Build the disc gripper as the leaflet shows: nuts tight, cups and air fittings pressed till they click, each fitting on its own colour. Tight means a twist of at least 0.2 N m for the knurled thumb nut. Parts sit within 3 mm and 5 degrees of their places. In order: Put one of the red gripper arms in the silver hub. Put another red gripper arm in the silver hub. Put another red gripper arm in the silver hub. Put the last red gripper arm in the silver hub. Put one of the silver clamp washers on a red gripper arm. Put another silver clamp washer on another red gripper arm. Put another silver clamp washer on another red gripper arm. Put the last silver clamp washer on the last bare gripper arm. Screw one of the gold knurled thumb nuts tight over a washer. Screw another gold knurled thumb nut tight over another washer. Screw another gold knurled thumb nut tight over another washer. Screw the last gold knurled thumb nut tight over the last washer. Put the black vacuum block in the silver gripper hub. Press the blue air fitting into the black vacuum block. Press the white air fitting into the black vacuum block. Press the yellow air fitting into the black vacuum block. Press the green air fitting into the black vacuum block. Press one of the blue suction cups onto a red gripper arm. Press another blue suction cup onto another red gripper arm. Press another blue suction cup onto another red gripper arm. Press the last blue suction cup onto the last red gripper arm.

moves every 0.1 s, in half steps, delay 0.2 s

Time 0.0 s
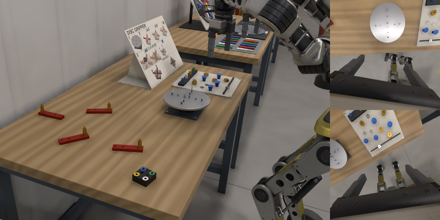C527 R597592632500600500561500579110e657549670 L554593562500600500561500579110e581542495

hold
R500506500 L500506500
R500520500e500518500 L500520500e500518500
R500536500e500536500 L500536500e500536500
R500544500e500544500 L500544500e500544500
R500544500e500544500 L500542500e500542500
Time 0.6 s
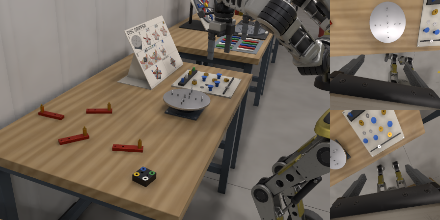C527 R597595632500600500561500579110e657551670 L554596562500600500561500579110e581543495

R500538500e500540500 L500536500e500540500
R500522500e501528498 L500522500e502528501
L500508500
hold
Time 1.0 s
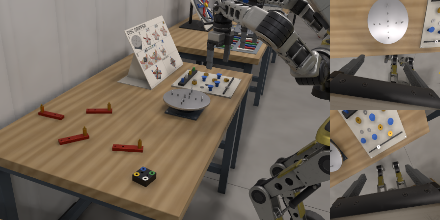C527 R597604632500600500561500579110e657560670 L554605562500600500561500579110e581552495

hold
hold
hold
hold
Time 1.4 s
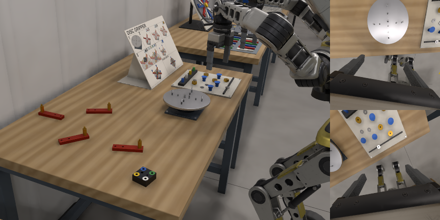C527 R597604632500600500561500579110e657562670 L554605562500600500561500579110e581554495

L497500501502500501500
L491502504505502503500
L486502506506502505500
L479502507510504507500e502504492
L473502509513504509500e504504488
L468502511516504513500e504508487
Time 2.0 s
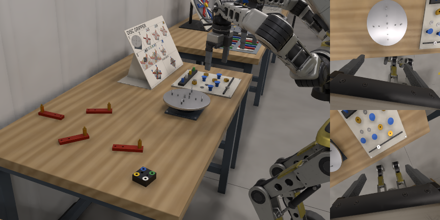C527 R597604632500600500561500579110e657562670 L553605563498600503562499579110e581555494

L461502512517506515500e504512484
L455500513520508519500e503514481
L451498513523510521500e504514479
L445494512524512523500e504518478
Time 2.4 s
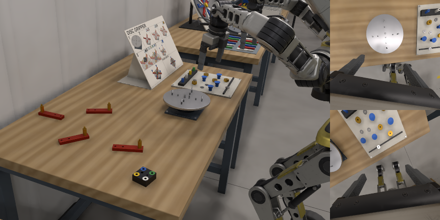C527 R597604632500600500561500579110e657562670 L545606565490598514565496576110e582556492

L439490514524512528500e504520478
L436488515524512532500e504524478
L436484512525514535500e504528475
L432478511525516539500e504528475
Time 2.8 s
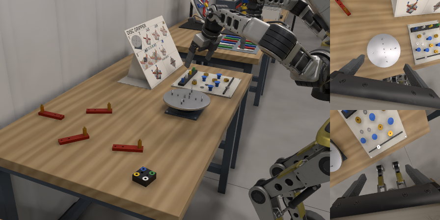C527 R597604632500600500561500579110e657562670 L534605568475591532572495569110e583560487

L432472511523518543500e504530475
L436470508523518547500e503534477
L438464507523518552500e505534476
L444460505521518555500e502538479
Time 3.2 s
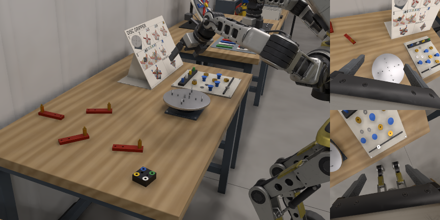C527 R597604632500600500561500579110e657562670 L519600570456573552580506560110e583566482

L451456504519516556500e499544479
L460454504519516561500e500544482
L470450505517518564500e498546486
L481448506515518568500e497548487
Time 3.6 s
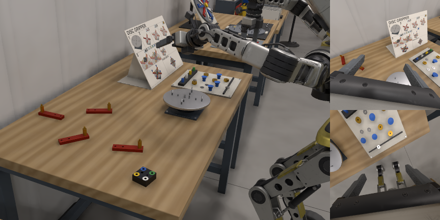C527 R597604632500600500561500579110e657561670 L507592571441543568580530551110e584574477

L496446504515516572500e495550493
L511446505514514579500e497546492
L526442506511514586500e496546496
L546442507507512593500e490546502
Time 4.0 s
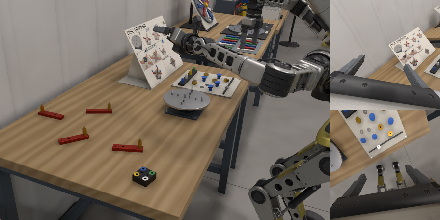C527 R597604632500600500561500579110e657562670 L503581573439503579563562547110e583584474

L567442509502510604500e490542502
L587448510497508613500e493534505
L597466513493506613500e494528504
L598486514487504610500e493518505
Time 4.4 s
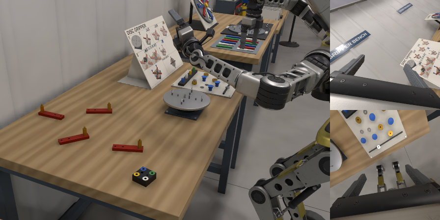C527 R597604632500600500561500579110e657562670 L512568574460462583512588546110e582594474

L595502512485504606500e496512503
Re500502500 L589520509484506604500e496506504
L580538506483506601500e496504504
L573554505481508605500e494504504
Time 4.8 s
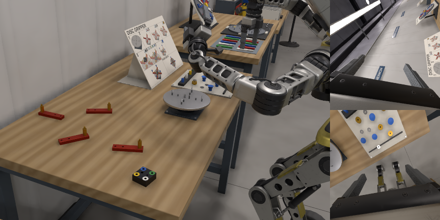C527 R597604632500600500561500579110e657561670 L533564577501453588443572539110e581598475

L560570501478510597500
L546580494479512590500
L533586488477516587500
Re501500498 L521590481474518583500e495500506
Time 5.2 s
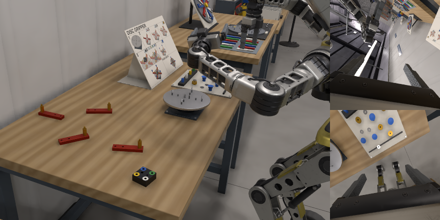C527 R597604632500600500561500579110e657561670 L548575578533479592409520537110e580598476

L507592472474520579500
L498592463471522575500
L485588459468522569500
L474580453469522563500
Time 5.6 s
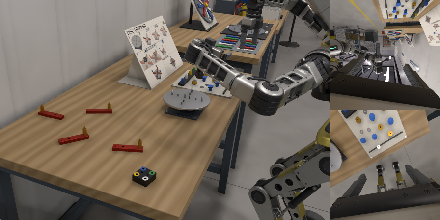C527 R597604632500600500561500579110e657562670 L553594574545521587418471549110e579598477

Re500502500 L469574446467522557500e496494503
L464564442467522553500
L460552437466520546500
L458548436464518540500
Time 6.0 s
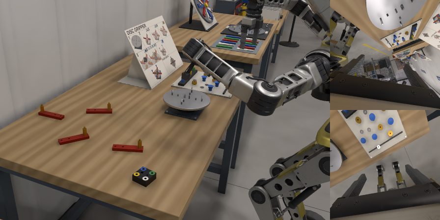C527 R597604632500600500561500579110e657562670 L549612564539560570447452570110e578598478

L458538436466516537500
L460528437466516532500
L462520438469514527500e495496502
L464514442470512523500e497494501
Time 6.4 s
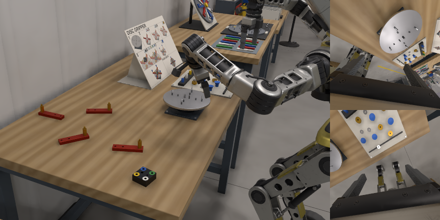C527 R597604632500600500561500579110e657562670 L540622550524585547473460587110e577598478

L470508445470510519500e497494501
L472504448474508516500
L476502454477506515500
L479500458479506512500
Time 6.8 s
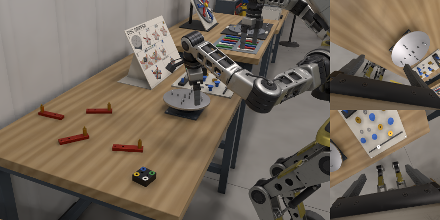C527 R597604632500600500561500579110e657561670 L532626537511596524487478597110e577597479

L484496465480506508500
L486496470483504507500
L489496477487502507500
L493498483491500504500
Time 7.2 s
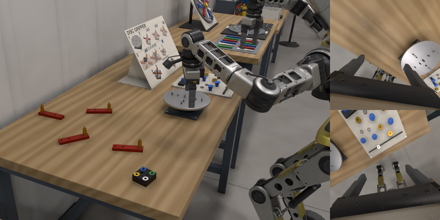C527 R597604632500600500561500579110e657561670 L528625528504600508493493599110e576597480

L496498487495500502500
hold
hold
hold
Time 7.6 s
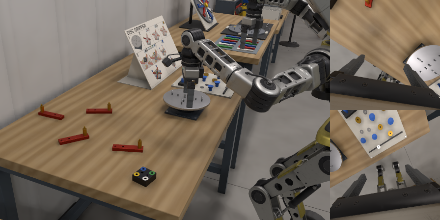C527 R597604632500600500561500579110e657561670 L526625524500600500494500600110e576597480

B500500501
B500500506
B500500514
B500500522
R498500499 B500500530
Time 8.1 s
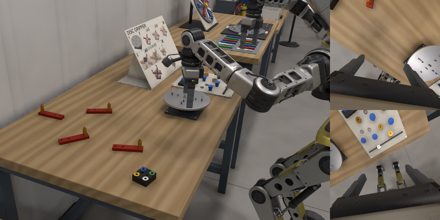C527 R597604632500600500561500580110e657561670 L526625523500600500494500600110e577597479

L501500498 B500500537
B500500544
B500500551
R501500498 L501500498 B500500557
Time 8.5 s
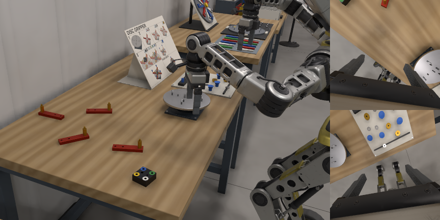C527 R591604625500600500554500584110e648561668 L530625510500600500485500599110e585597471

B500500562
B500500567
R498500499 B500500572
B500500576
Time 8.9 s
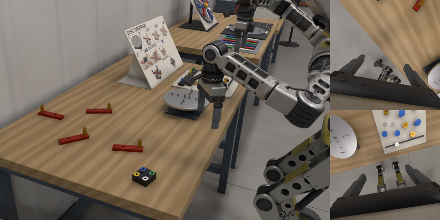C527 R583604610500600500539500592110e631561662 L542625487500600500469500595110e603597457

B500500579
L501500498 B500500581
B500500582
B500500583
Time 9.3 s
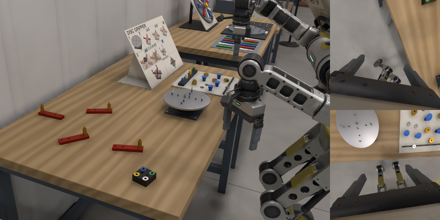C527 R575604588500600500517500599110e611561650 L564625459500600500448500585110e629597444

B500500583
B500500582
B500500581
B500500579
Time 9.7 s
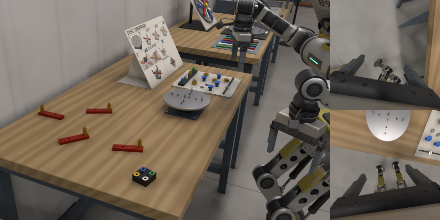C527 R573604563500600500492500600110e592561631 L595625434500600500428500570110e662596436

B500500576
B500500572
B500500568
B500500563
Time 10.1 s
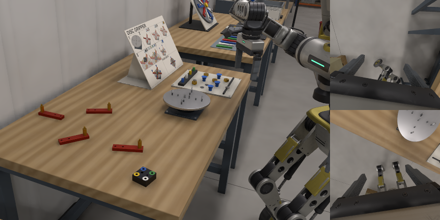C527 R577604539500600500468500595110e579561610 L628625419500600500414500551110e693596437

L497500501 B500500557
B500500551
R499500502 B500500545
B500500538
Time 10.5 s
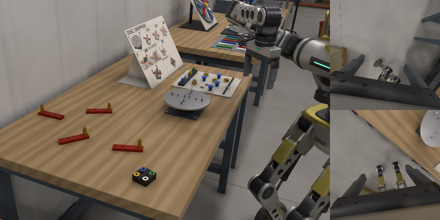C527 R585604521500600500451500587110e573561591 L658625413500600500406500533110e718597443

B500500530
B500500523
L498500499 B500500515
R499500502 L497500501 B500500507
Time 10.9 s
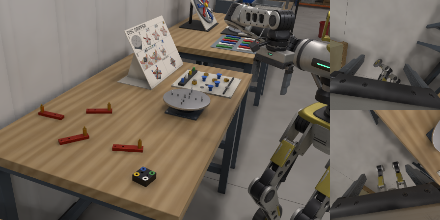C527 R591604511500600500441500580110e570561579 L676625412500600500402500522110e732597449

B504500502
B513500500
B524500500
L497502496 B536500500
